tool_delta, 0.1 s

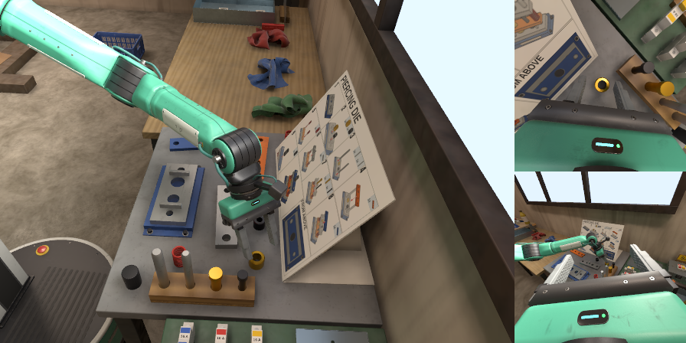R -311 259 238, 83 15 53, 55 -11 -83, 110. L 39 611 424, 26 89 -38, -82 0 -57, 54. Camera 671, 4 69 72, 100 -5 0

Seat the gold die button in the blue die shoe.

R500500500500500500500 L498500502500500500500
